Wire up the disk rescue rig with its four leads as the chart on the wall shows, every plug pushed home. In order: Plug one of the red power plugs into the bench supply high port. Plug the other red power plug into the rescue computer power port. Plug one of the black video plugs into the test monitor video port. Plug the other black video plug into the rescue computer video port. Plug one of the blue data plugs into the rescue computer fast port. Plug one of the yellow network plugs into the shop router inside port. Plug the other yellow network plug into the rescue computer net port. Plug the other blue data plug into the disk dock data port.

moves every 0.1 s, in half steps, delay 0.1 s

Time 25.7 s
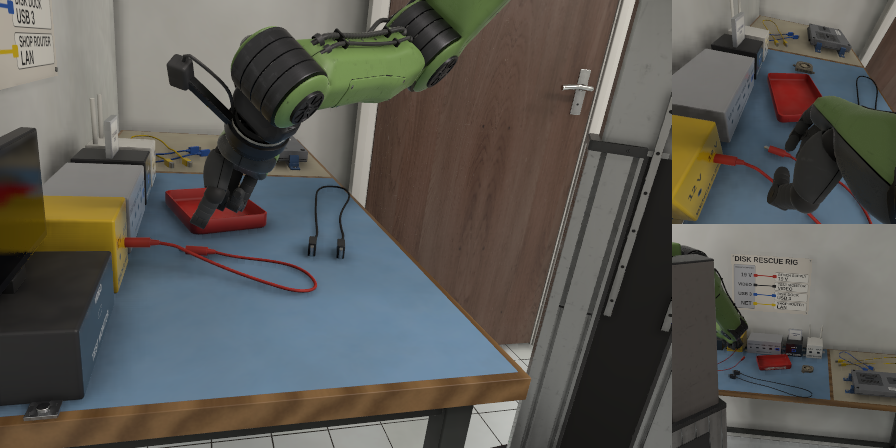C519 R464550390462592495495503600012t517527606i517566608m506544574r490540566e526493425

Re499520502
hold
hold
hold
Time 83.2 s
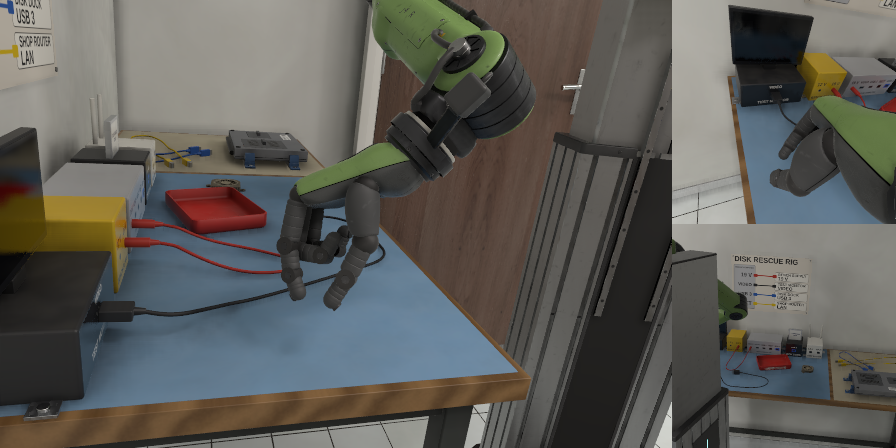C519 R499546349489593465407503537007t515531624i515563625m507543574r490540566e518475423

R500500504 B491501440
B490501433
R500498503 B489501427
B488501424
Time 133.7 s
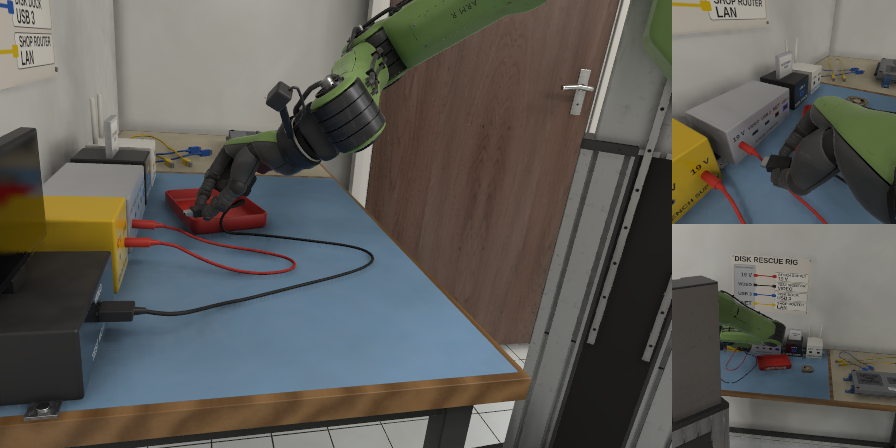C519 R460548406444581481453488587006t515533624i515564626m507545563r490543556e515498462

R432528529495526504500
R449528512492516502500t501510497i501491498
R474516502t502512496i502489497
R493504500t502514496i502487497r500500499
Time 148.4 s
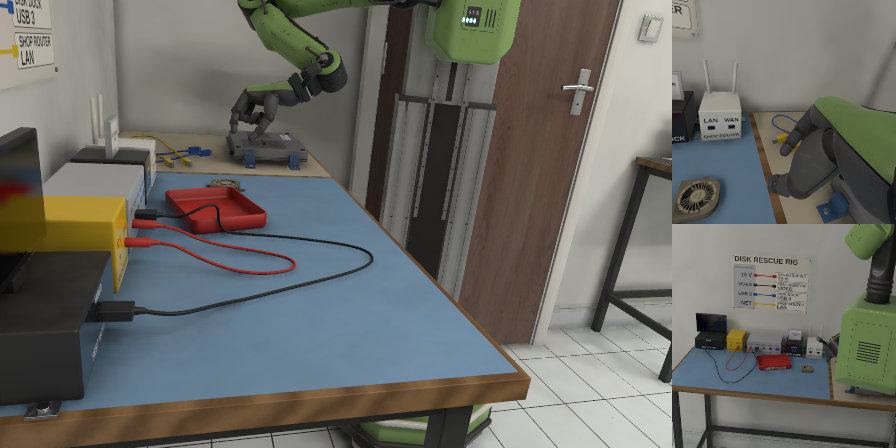C519 R453541514464586464409475533015t515526625i515568626m506543574r490540566e451476573

hold
hold
R501500497
hold
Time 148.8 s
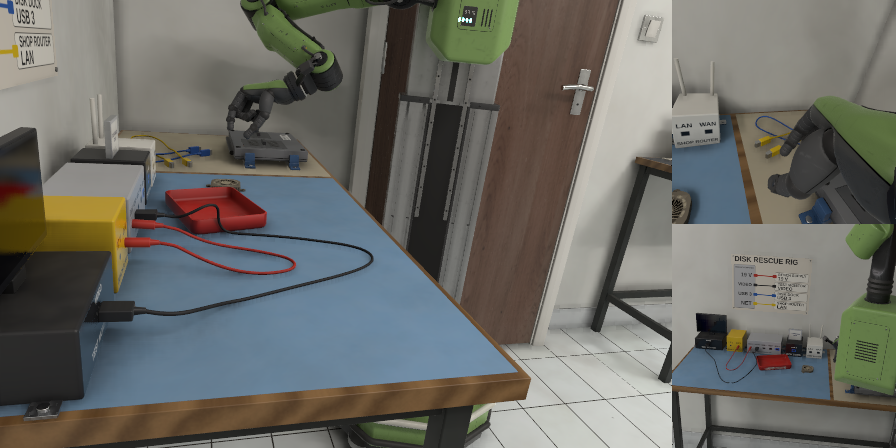C519 R451541519462586466410475537015t515526625i515568626m506543574r490540566e452476578

hold
hold
R500498500
R500486500e500488500
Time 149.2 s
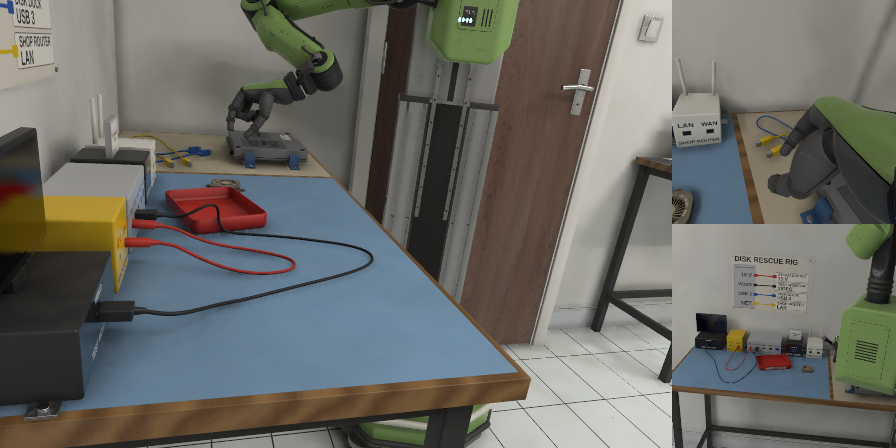C519 R451541519462586466410475537015t515526625i515568626m506543574r490540566e452476578

R500470500e500472500
R500456500e499458498
R500446500e498452497
R500442500e497450495
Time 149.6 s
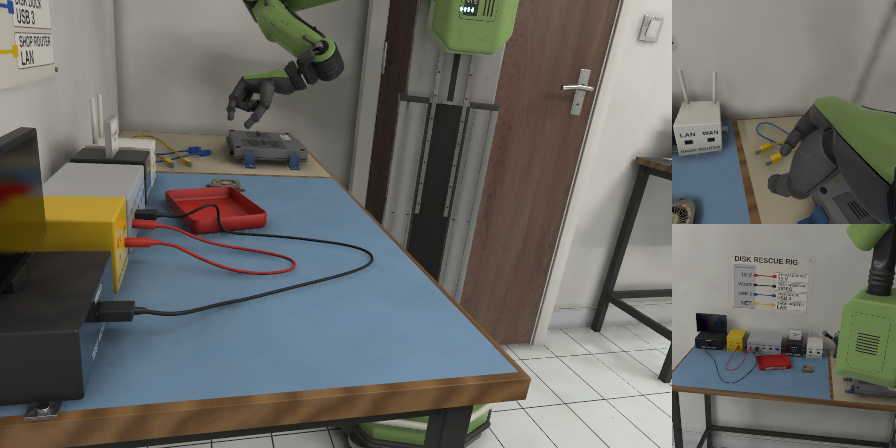C519 R451534519462586466410475537015t515526625i515568626m506543574r490540566e452471578

R498448501e498452497
R498450501e499452498
R498454501e500454500
R500458500e501456502
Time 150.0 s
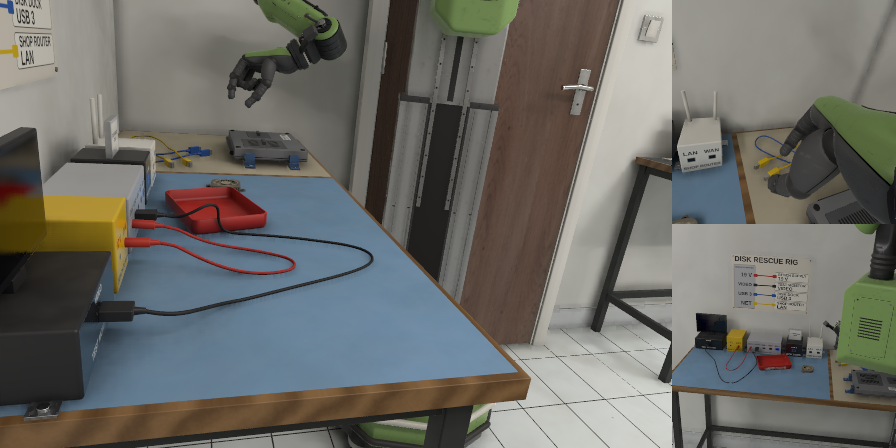C519 R451523519461586466411474537015t515526625i515568626m506543574r490540566e452461578

R498472501e502464503
R498488501
R500498500
hold
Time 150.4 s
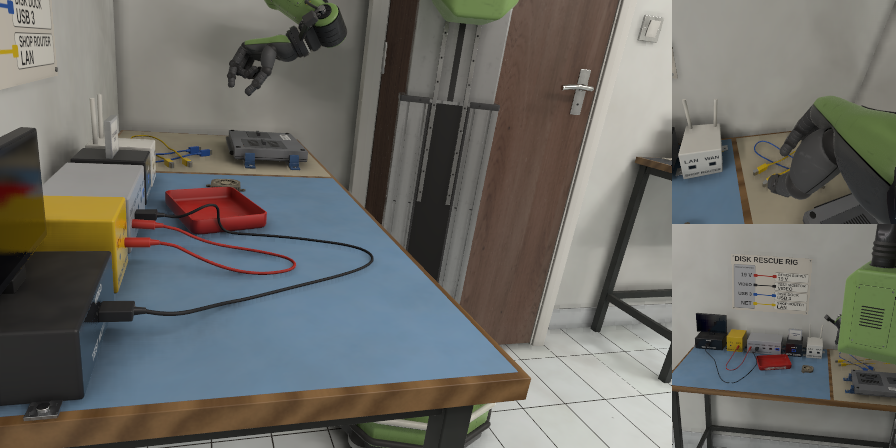C519 R450518519462586466410475537015t515526625i515568626m506543574r490540566e452454578

hold
hold
R498516482499490496500t500503499i500498499
R495534463500478488500t501507498i501493498m500500499r500500499
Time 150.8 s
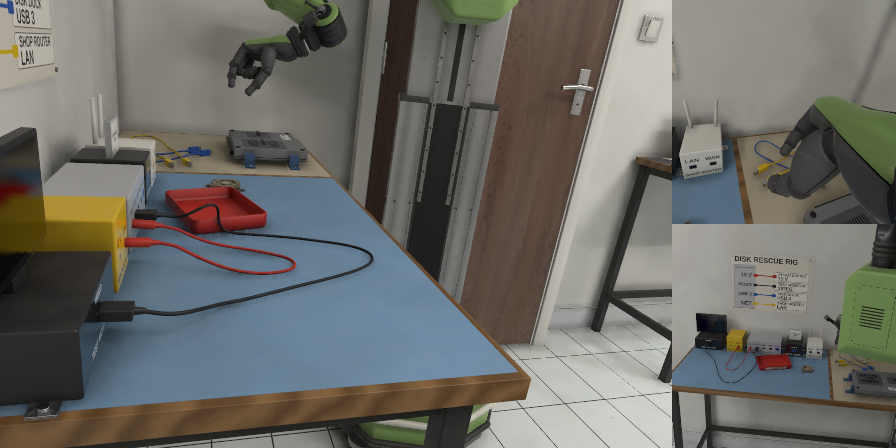C519 R451519517464587465409476534014t515526625i515568625m506543574r490540566e452453578

R492548448499466484500t500501500i500499500m500501500r500500501
R493556438498460479500t501506499i501494499m500500499r500500499
R494556437500458478500t501513496i502487496m500500497r500500497
R495552441502458477500t502520493i503481493r500500497
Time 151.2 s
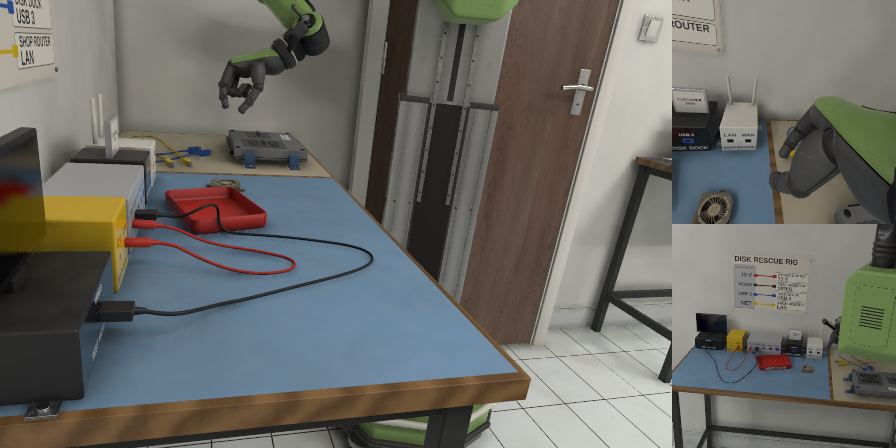C519 R449529506484589458402488512007t516531624i516563624m506544573r490540565e450448574

R495546446502456477500t499494502i498506502m500500502r500500502
R495540448503454479500i498513504m500500502r500500503
R495534453504454481500m500500502
R494526458505452482500t500495501m500500501
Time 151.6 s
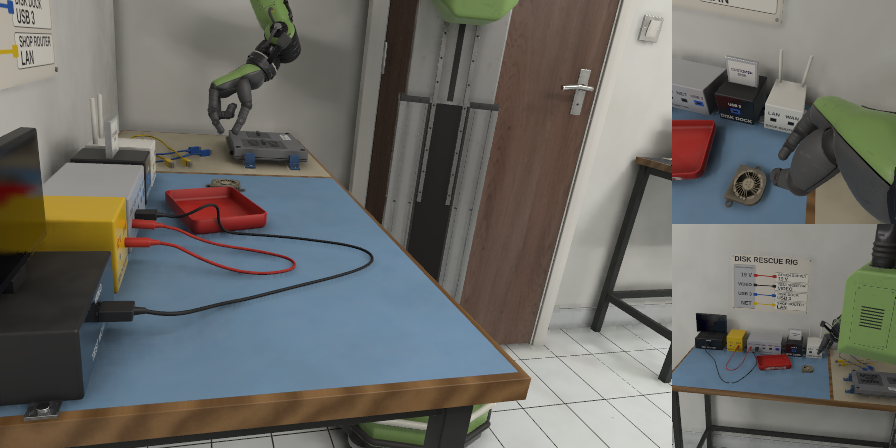C519 R449538495511591459402503480007t515531624i516563625m506543573r490540566e448443568

R492518467505450485500
R492512474503448486500
R491506482504448488500
R491502494503446491500
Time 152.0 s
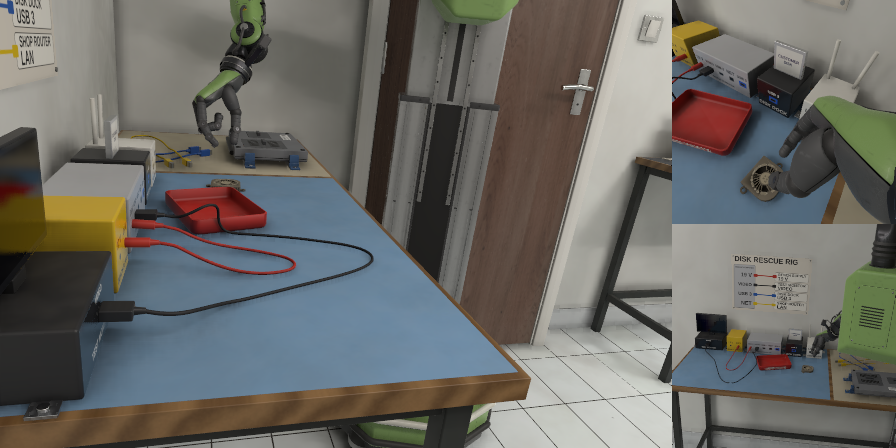C519 R448542489536589473420515443011t515528625i516566625m506543574r490540566e447439562

R488502508503444493500
R485500522502442496500
R484500537500442500500
R482502550498444504500
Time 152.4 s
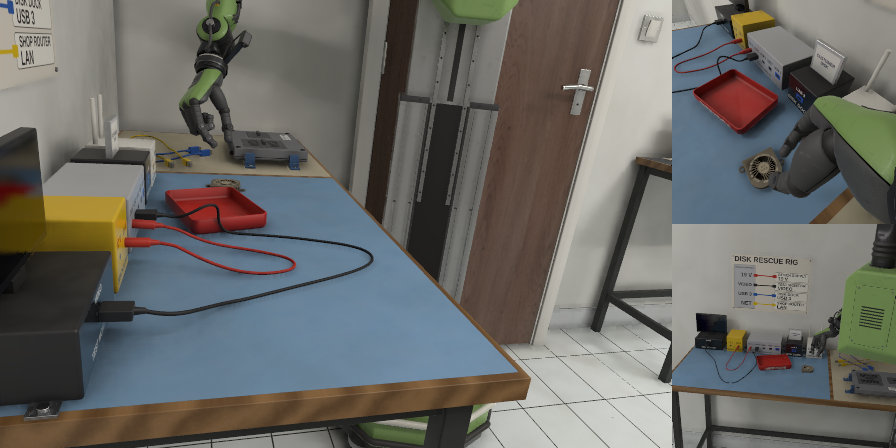C519 R445542493546588490446518418011t515528625i516566625m506543574r490540566e447438561

R481504558494444506500
R480504561489444509500
R479504562486446512500
R477502560483448514500
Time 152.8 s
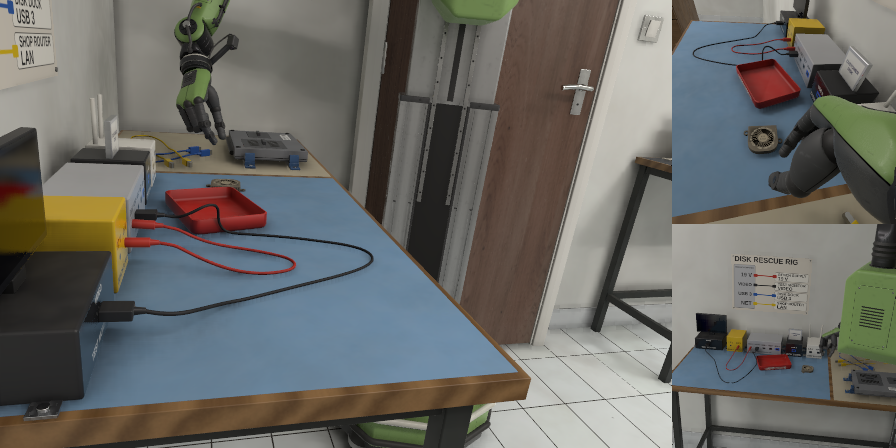C519 R440543507541591504487509401011t515528625i516566625m506543574r490540566e447441565

R476500559479450516500
R476500559476450518500
R476500559473454520500
R477500560471456521500
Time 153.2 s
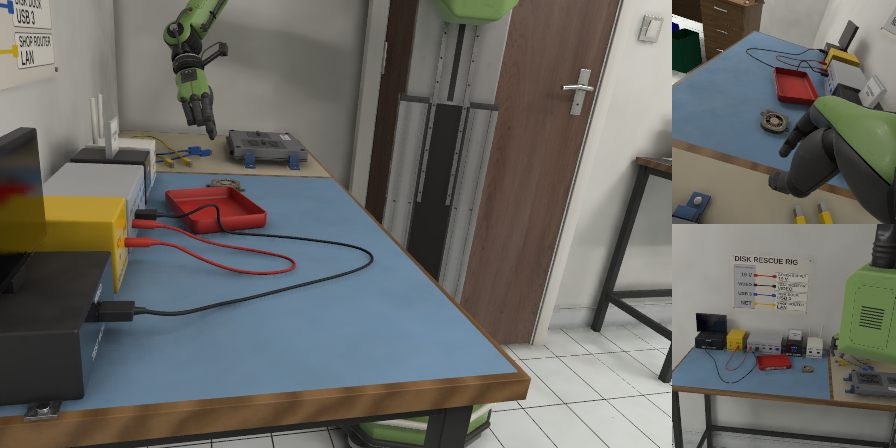C519 R435544519527596499523493403011t515528625i516566625m506543574r490540566e448445571

R479500559469456523500
R482500560469458523500
R485502560468460524500
R487504564466462525500
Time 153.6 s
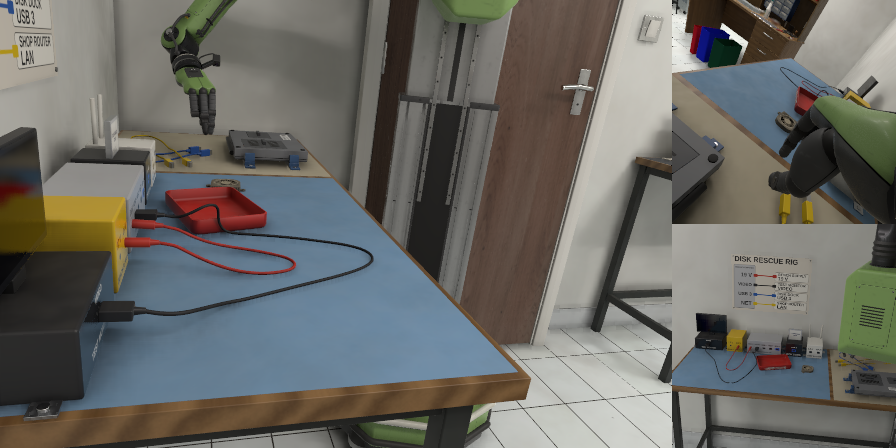C519 R430544530515598485549480415011t515528625i516566625m506543574r490540566e450448576

R488504565465464528500
R491506566465466530500
R496512570464468533500
R500518572467474534500
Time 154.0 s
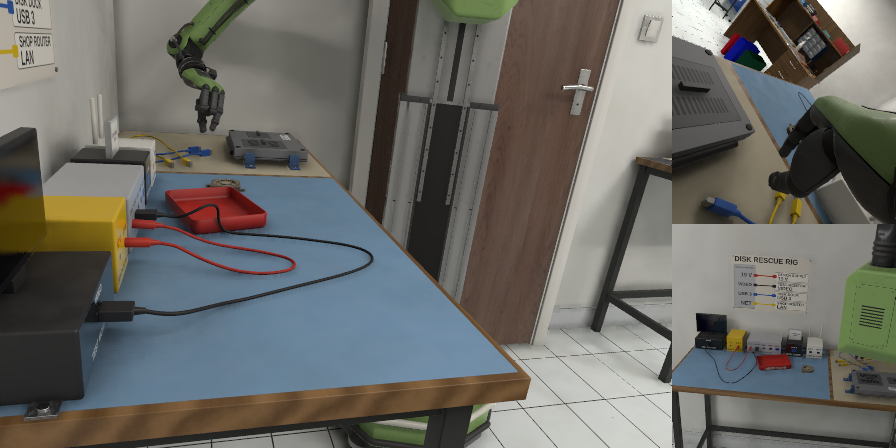C519 R428545543501593462574474438011t515528625i516566625m506543574r490540566e454453584

R503518563474482529500
R505514547481488522500
R504508524491492511500
hold
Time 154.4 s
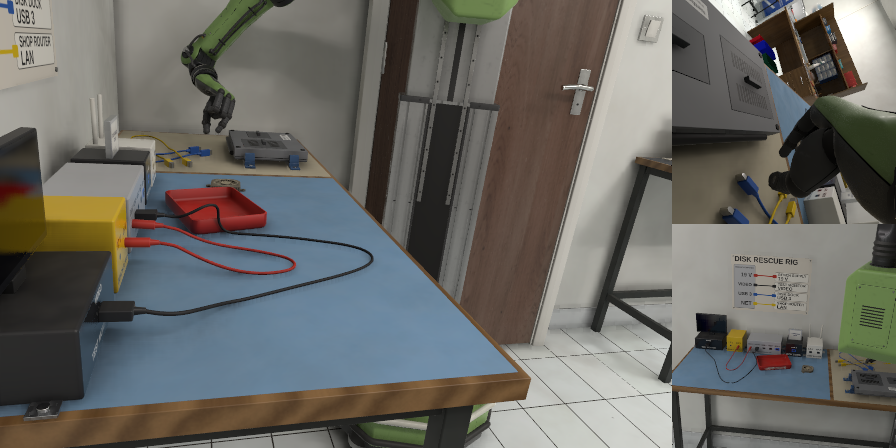C519 R428548555489583446585480452011t515528625i516566625m506543574r490540566e458459591

R499500498500500500500
hold
hold
hold
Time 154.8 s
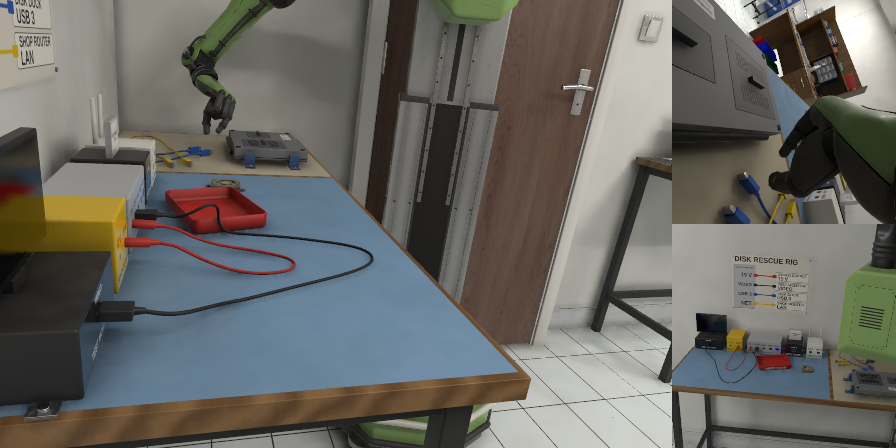C519 R428548555489583445585480452011t515528625i516566625m506543574r490540566e459460591

hold
R497516495499504510500
R492532491498506518500
R489540490497508521500
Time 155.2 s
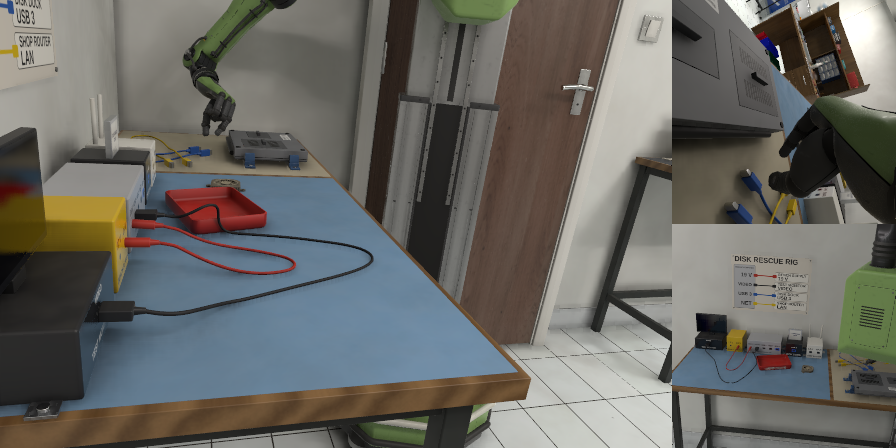C519 R427550554484582445585483451011t515528625i516566625m506543574r490540566e459460592

R489540490497508521500
R492536491499508517500
R495528492500510512500
R497522495503508508500
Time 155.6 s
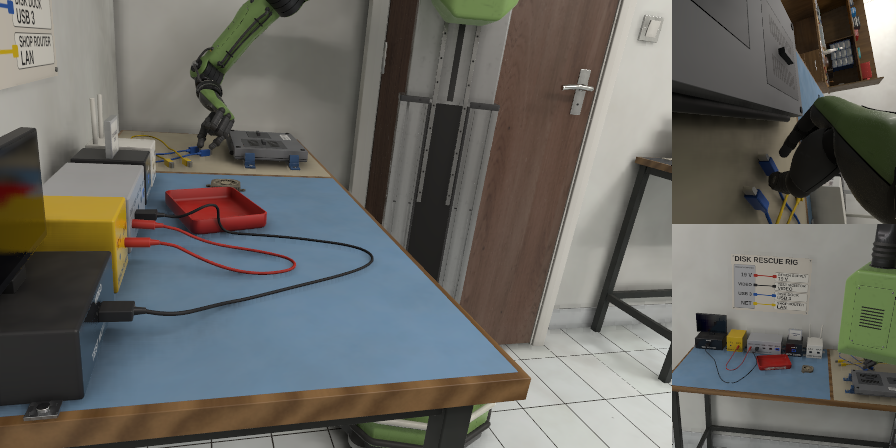C519 R425558552471579445584494446011t515528625i516566625m506543574r490540566e462465593

R498516494502506506500
hold
hold
hold
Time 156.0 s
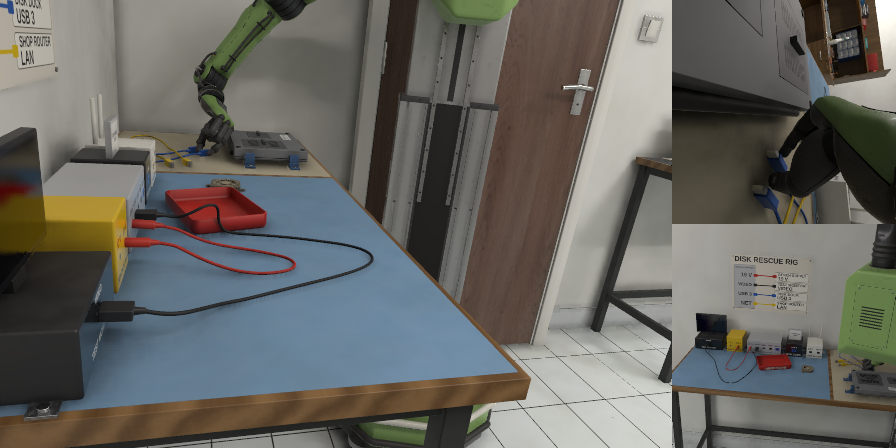C519 R424561551466578447582497443011t515528625i516566625m506543574r490540566e463467594

hold
R501500502
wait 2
Rt500506500i500496500
hold
Rt500506500i500496500
R500498500t500505500i500496500
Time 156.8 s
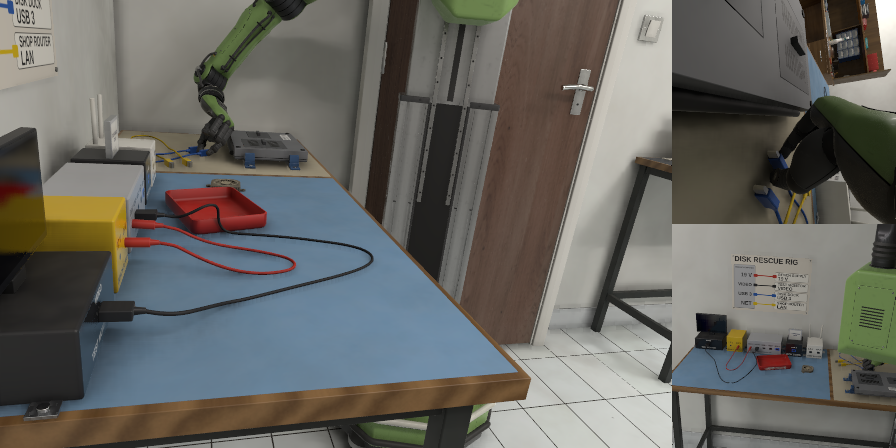C519 R424561551466578447582497443005t515533625i516562625m506543574r490540566e463467594

Rt500505500i500496500
Rt499505500i500496500
Rt500505500i501495500
Rt500504499i500496499
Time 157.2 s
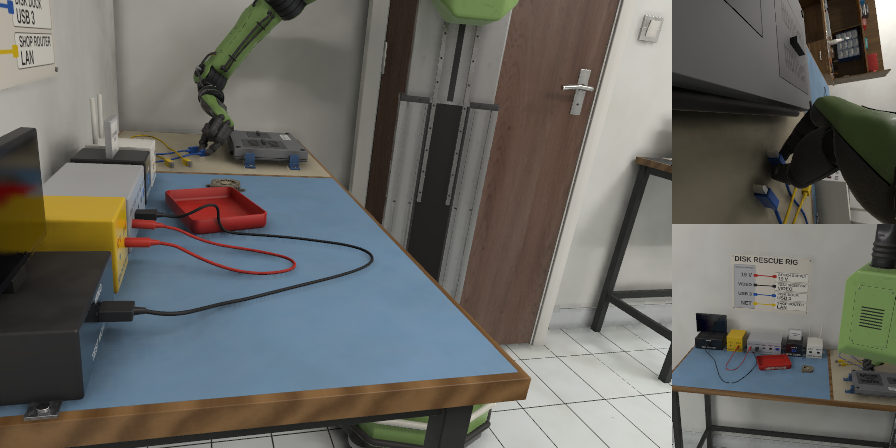C519 R424561551466578447582497443000t515538625i516559626m506543574r490540566e463467594

R500500500t501510496i501490496m500500497r500500498
Rt502516493i503484493r500500497
Rt502517493m500500497
Rt502518493i503484494m500500497r500500497
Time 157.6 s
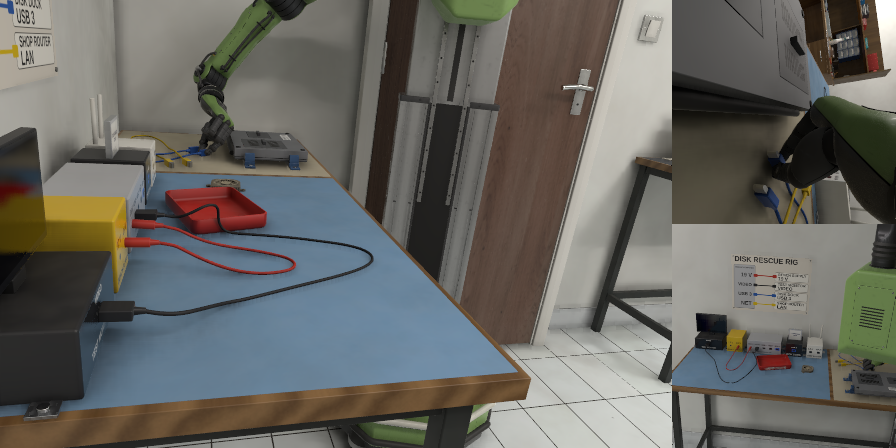C519 R424561551466578447582497443000t515539624i516557625m506544572r490540563e463467594

Rm500500497r500500497
Rt502517494m500500497
Rm500500497r500500497
R500494500
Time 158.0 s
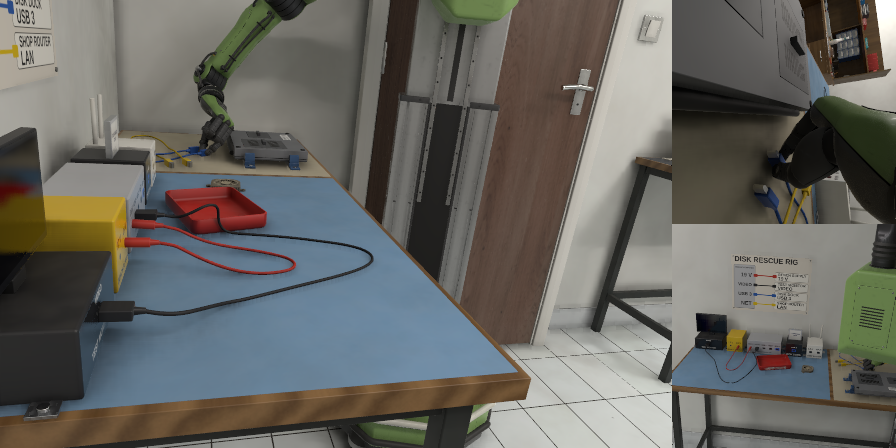C519 R424561551466578447582497443000t515539624i517558625m507544568r490540561e463467594

R500484500499496496500m500500497r500501497
R501476497498492494500
R499474498498492494500m500500497r500501498
R498468497497492492500
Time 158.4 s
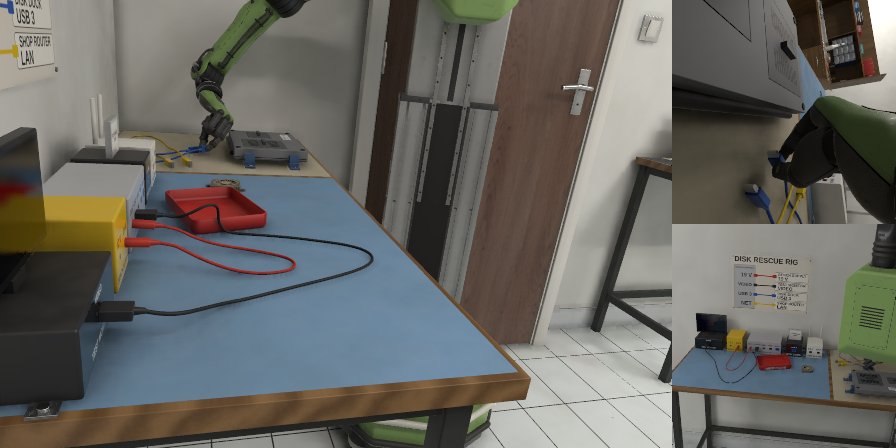C519 R424557551471579445584494447000t515539624i517558625m507544565r490542557e461464593

R499460496497490488500
R505448489498486482500t503516494m500501499r499501499
R515438478500484474500
R526436466502482467500
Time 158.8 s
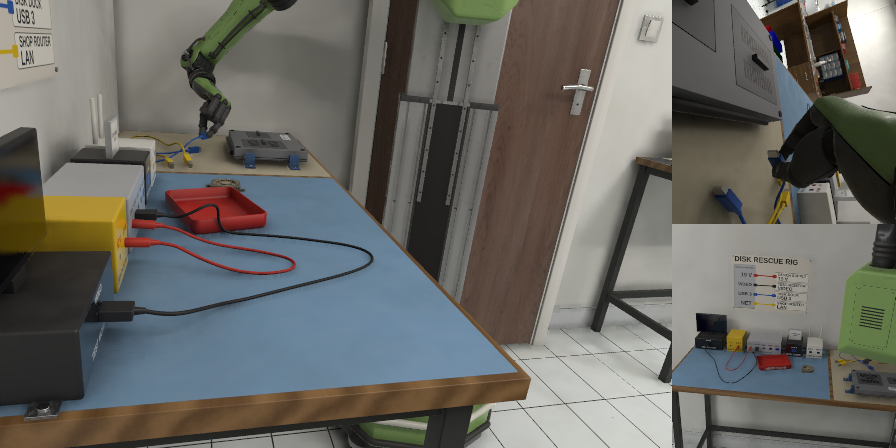C519 R425547549487581442587481455000t516539624i517558625m507545563r489542556e458460589

R534442456504482466500
R540450452504484469500
R545458449502486470500
R550466445501488473500
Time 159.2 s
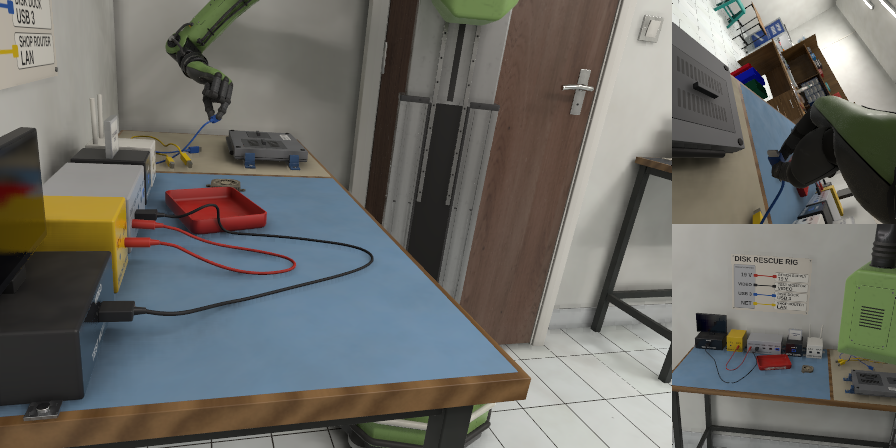C519 R433537540510582444586464463000t516539624i517558625m507545563r489543556e454455584

R552474444501490476500
R554480443502494477500
R555486445502496477500
R557492445501498480500
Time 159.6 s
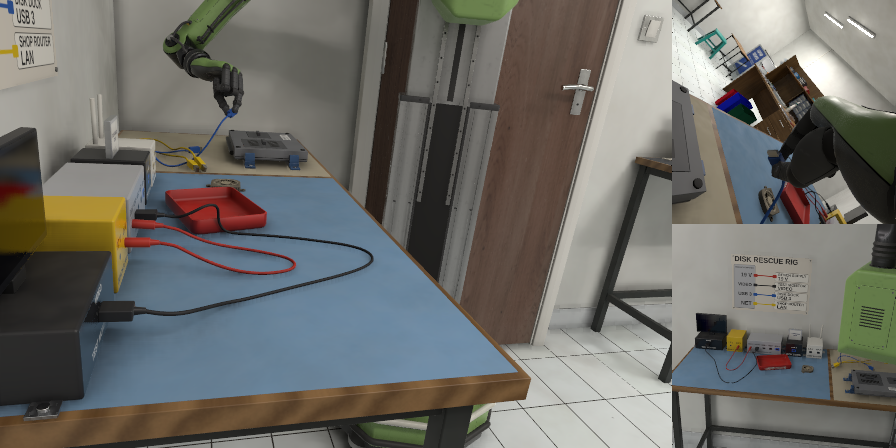C519 R444532528528579446580450468000t516539624i517558625m507545563r489543556e452453580

R559496447502502484500
R560502446503504486500
R560506446503508486500
R559510447504510488500
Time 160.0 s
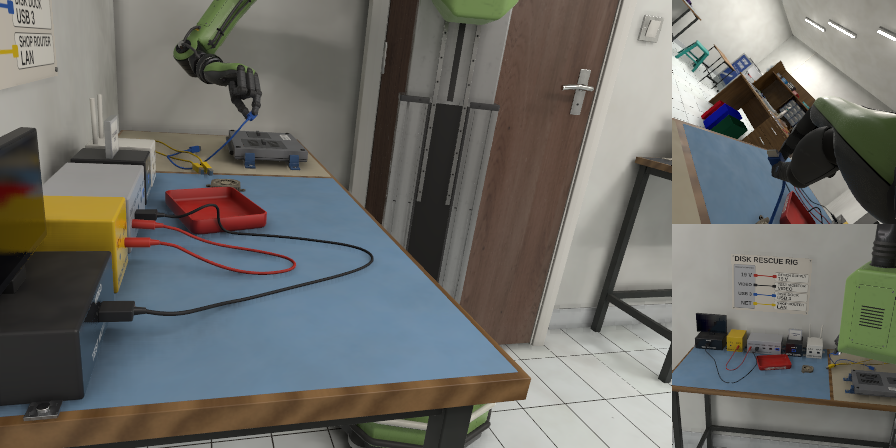C519 R457532517537577447573441466000t516539624i517558625m507545563r489543556e452454579

R560514449506514491500
R554514455506514494500
R541512464504514495500
R525508476503510498500
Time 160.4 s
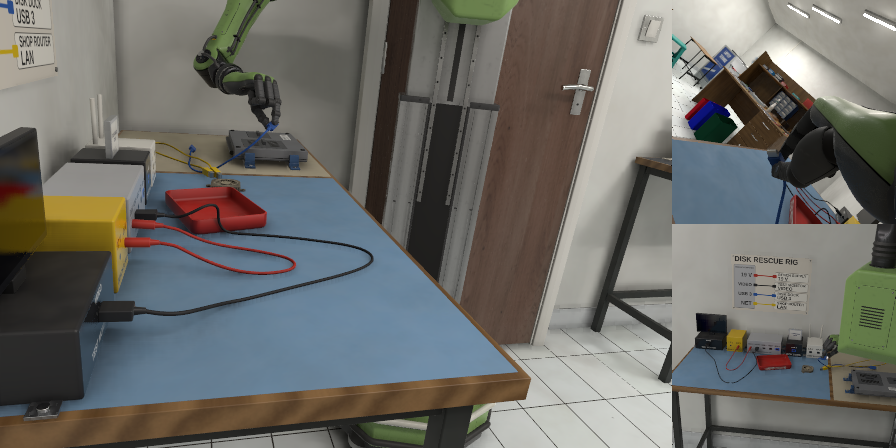C519 R469534506536576447566438457000t516539624i517558625m507545563r489543556e454457581

hold
hold
hold
hold
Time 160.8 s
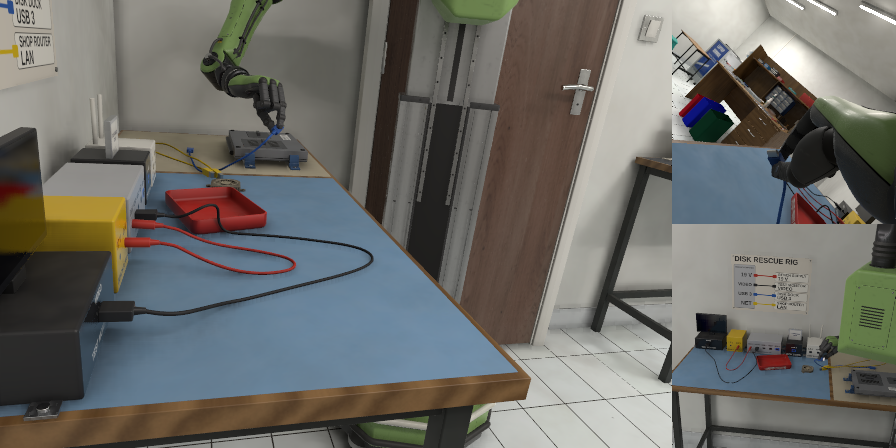C519 R471535504535577446564438454000t516539624i517558625m507545563r489543556e455459582

hold
hold
R516504485500506500500
R531512470502514499500
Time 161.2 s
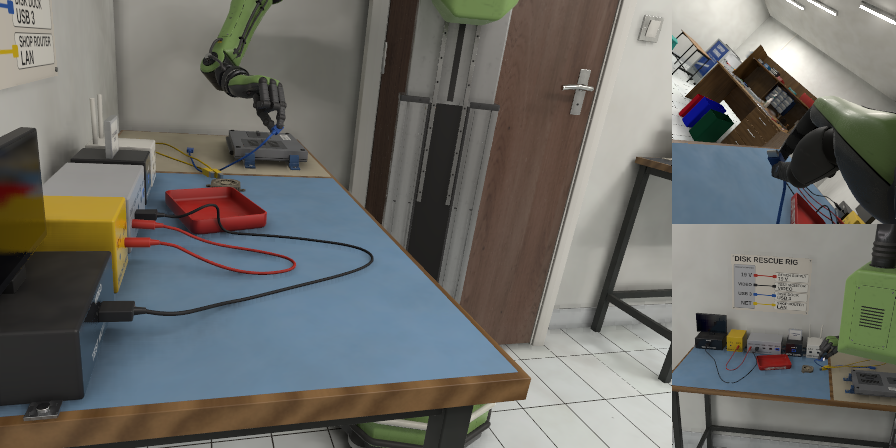C519 R471535504535577446564439454000t516539624i517558625m507545563r489543556e455459582

R545518456506524498500
R551520447508532497500
R550520445509536499500
R545518449510538501500
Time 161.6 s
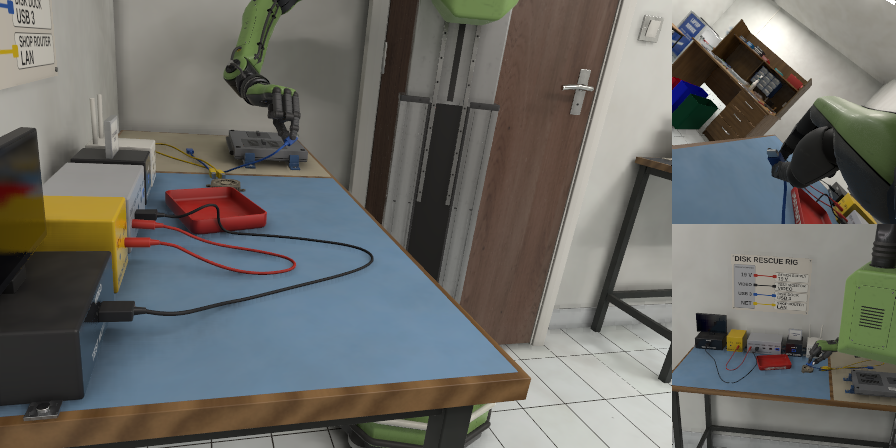C519 R480539494526579444553440440000t516539624i517558625m507545563r489543556e458465585

R539516453510538501500
R534514456510538501500
R529512460512540500500
R525510462513540498500
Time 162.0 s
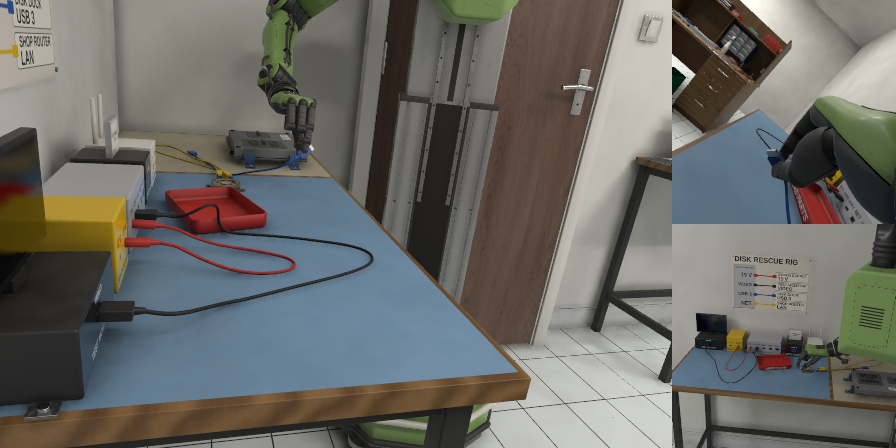C519 R487542484510583445533445423000t516539624i517558625m507545563r489543556e466476589

R522508464515540497500
R517508465515540497500
R514508467517540496500t503516494
R513508465518540495500
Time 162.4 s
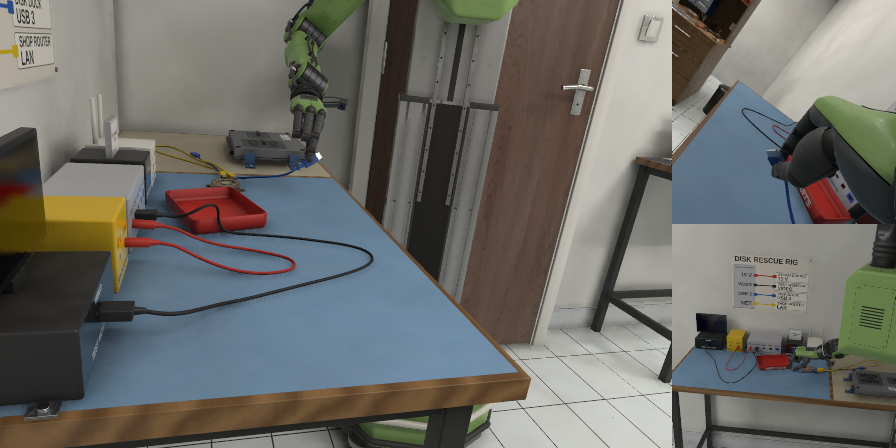C519 R491544477497588453507454412000t516539624i517558625m507545563r489543556e478489590

R512508463522538493500
R510508460523538492500
R509510456527536490500
R510514453529532490500
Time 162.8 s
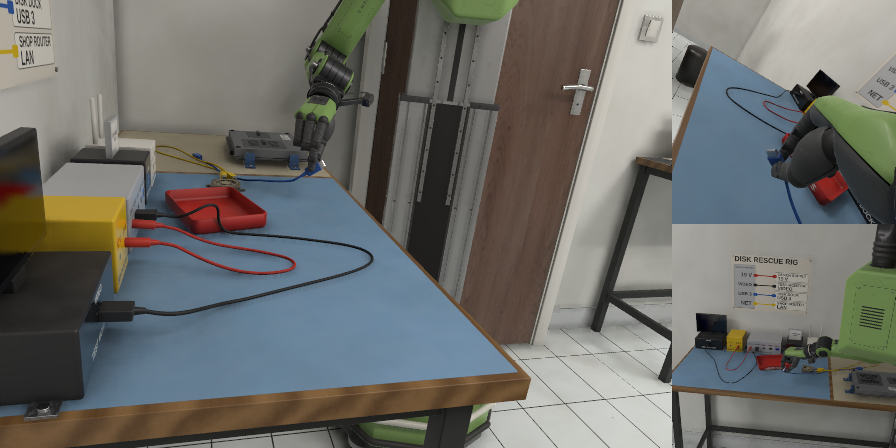C519 R493546470491595470479469407000t516539624i517558625m507545563r489543556e492503582

R509514451533528488500
R507514452536526489500
R505514453536522489500
R503514457537520487500
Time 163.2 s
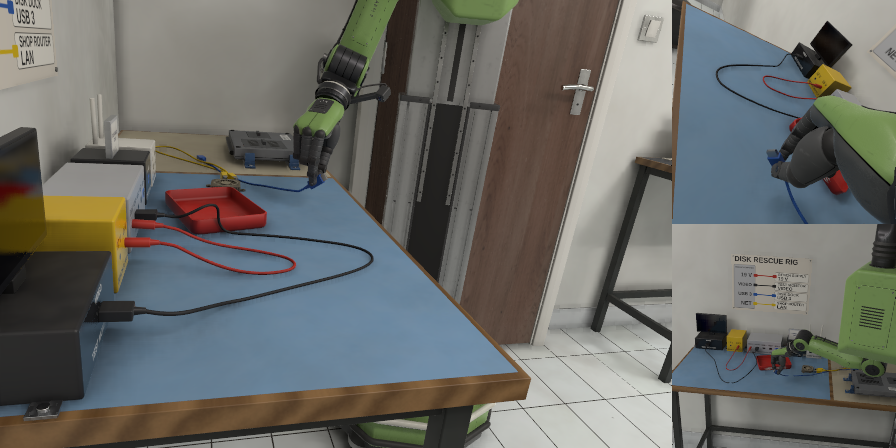C519 R495550459497600498457497410000t516539624i517558625m507545563r489543556e506513556

R504510462540518488500
R502508467540516488500
R502504477534512490500
R503500486526508492500
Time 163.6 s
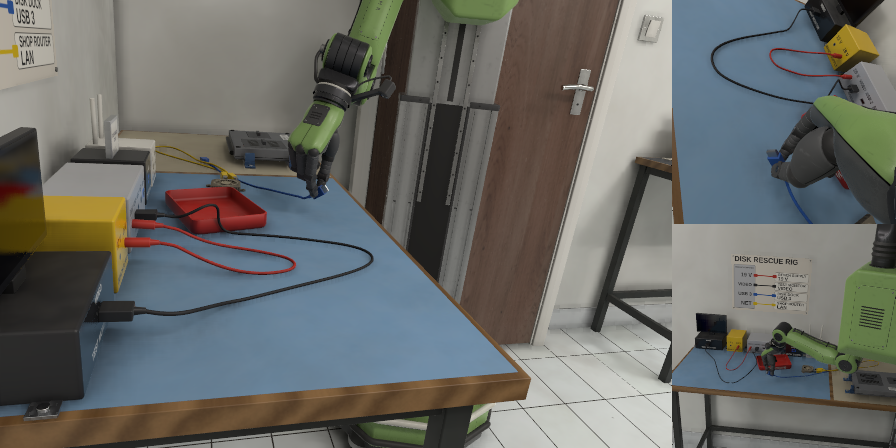C519 R496552453507596525448525419000t516539624i517558625m507545563r489543556e510510534

R501496494514504496500
hold
hold
R500500500
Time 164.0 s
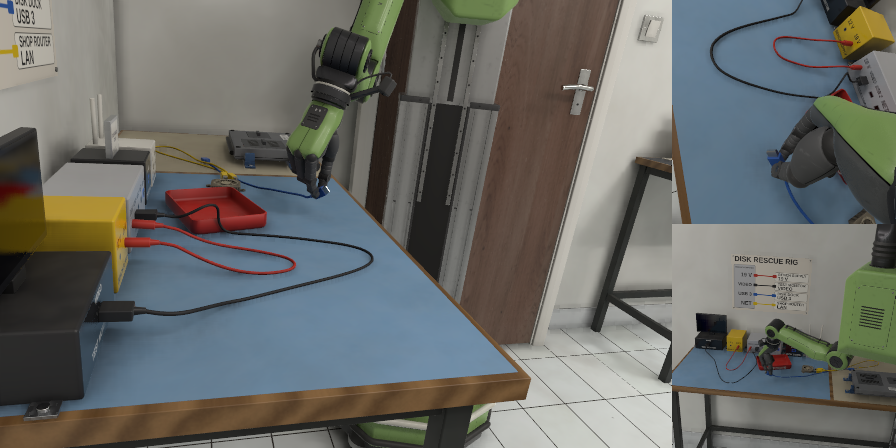C519 R497552453510594531447532421000t516539624i517558625m507545563r489543556e510509530

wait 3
R500500500
hold
hold
R501510497
R502520496502498499500
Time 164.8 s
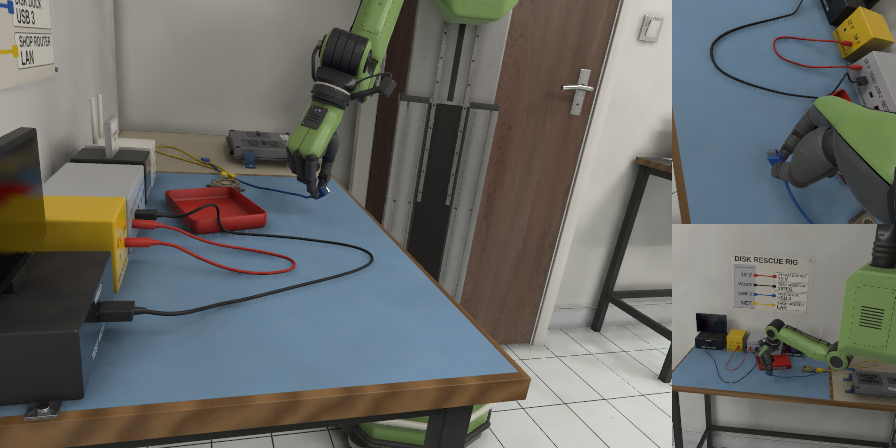C519 R496552453509595531447531421000t516539624i517558625m507545563r489543556e510509530

R502526496
R502524496
R504524495499498498500
R505522497
